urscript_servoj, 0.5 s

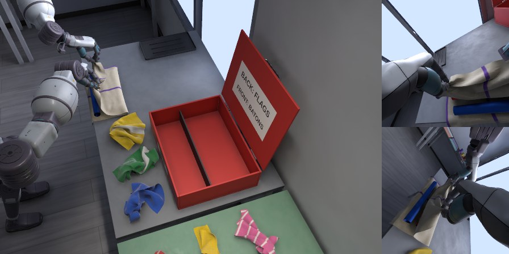R joints 116 50 -91 120 79 -44 -26, 670 -37 172, 41 2 -91, -1 100 2, 0, tips 23 54 150, 30 72 154, 6 68 152. L joints 138 48 -121 127 43 -76 105, 689 167 154, 13 4 -99, -96 -24 -14, 0, tips 21 -53 151, 28 -71 155, 6 -66 153. Torso joints 404. Base. Camera 737 -1238 1254, 20 59 -78, 95 -32 0
servoj([2.0190, 0.8799, -1.5853, 2.0879, 1.3775, -0.7681, -0.4556]) # right
rq_move(255) # right
set_thumb([0.023, 0.054, 0.150]) # right
set_index([0.030, 0.072, 0.154]) # right
set_middle([0.006, 0.068, 0.152]) # right
servoj([2.4160, 0.8294, -2.1169, 2.2245, 0.7479, -1.3213, 1.8410]) # left
rq_move(255) # left
set_thumb([0.021, -0.053, 0.151]) # left
set_index([0.028, -0.071, 0.155]) # left
set_middle([0.006, -0.066, 0.153]) # left
set_torso([0.404])
set_base([0.000, 0.000, 0.0000])

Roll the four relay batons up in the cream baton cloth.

servoj([1.9468, 0.8979, -1.6087, 2.1414, 1.2463, -0.7345, -0.3869]) # right
set_thumb([0.025, 0.074, 0.141]) # right
set_index([0.029, 0.054, 0.147]) # right
set_middle([0.007, 0.063, 0.150]) # right
servoj([2.3456, 0.8336, -2.1570, 2.2923, 0.5866, -1.3740, 1.9333]) # left
set_thumb([0.025, -0.077, 0.141]) # left
set_index([0.029, -0.050, 0.146]) # left
set_middle([0.006, -0.060, 0.149]) # left
